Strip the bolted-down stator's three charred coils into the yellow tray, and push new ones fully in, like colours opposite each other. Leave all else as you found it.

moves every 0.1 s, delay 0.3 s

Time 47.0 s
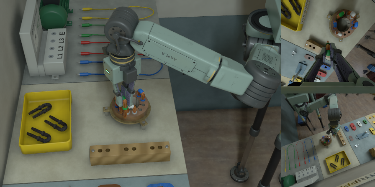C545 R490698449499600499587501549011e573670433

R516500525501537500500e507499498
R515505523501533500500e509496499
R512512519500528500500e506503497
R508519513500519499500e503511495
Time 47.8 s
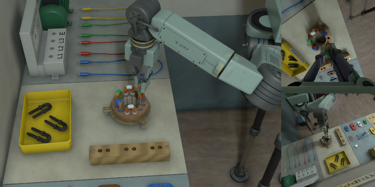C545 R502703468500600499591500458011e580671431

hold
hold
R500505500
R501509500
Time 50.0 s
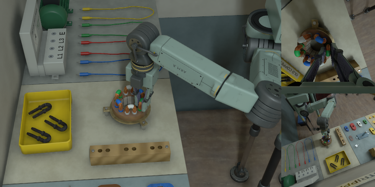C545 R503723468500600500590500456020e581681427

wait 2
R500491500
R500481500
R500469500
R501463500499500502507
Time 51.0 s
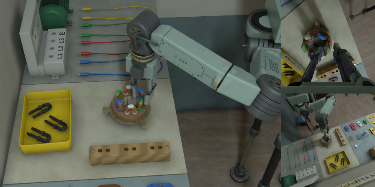C545 R503711468499600500590501456033e581676429

R512471504492500521500
R510475504493500519508
R508480503495500515500
R506487502496500510500
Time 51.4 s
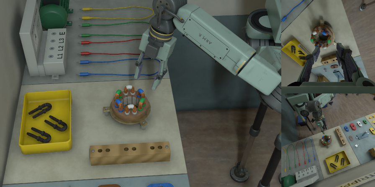C545 R507696470475596490587518455052e592671429

R503494501498500505500
hold
hold
hold
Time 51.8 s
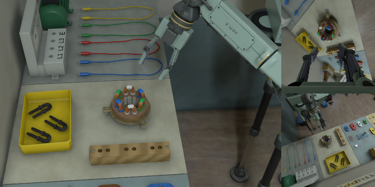C545 R511688471454587483582533453060e602671428

hold
hold
hold
hold
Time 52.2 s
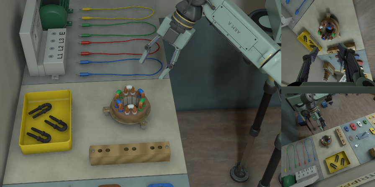C545 R511687471453587482581534453060e602671428

hold
hold
hold
hold
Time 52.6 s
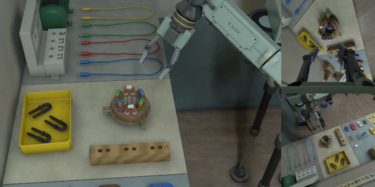C545 R511687471453587482581534453060e602671428

done
